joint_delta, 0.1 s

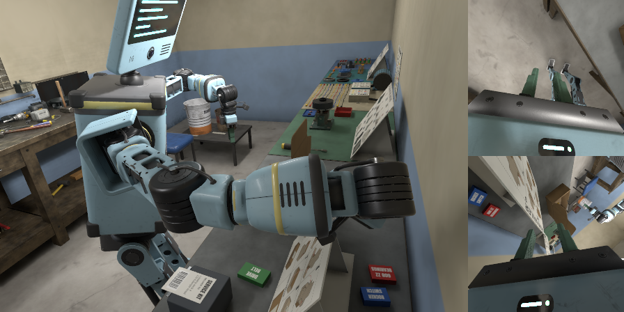R joints 110 72 -92 49 -40 107 -54, 434 -541 1181, 10 77 -62, -71 49 50, 44. L joints 108 62 -102 125 -90 84 -117, 364 278 1028, 0 1 -100, 0 -100 -1, 30. Torso joints 508. Base. Camera 168 -1016 1548, 14 90 -42, 98 -19 -9

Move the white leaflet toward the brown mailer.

R500501500501500500500500
